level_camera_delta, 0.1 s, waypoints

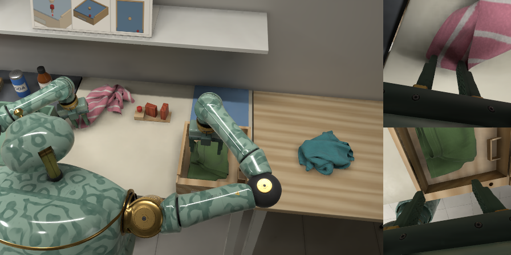R 63 1031 772, 0 100 0, 99 0 -11, 80. L -431 1196 1022, 14 99 4, 96 -15 24, 33. Base. Camera 1213, 1 77 64, 100 -2 0

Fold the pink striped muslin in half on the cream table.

R500500501500500500500 L504503501499500502506 B500500500
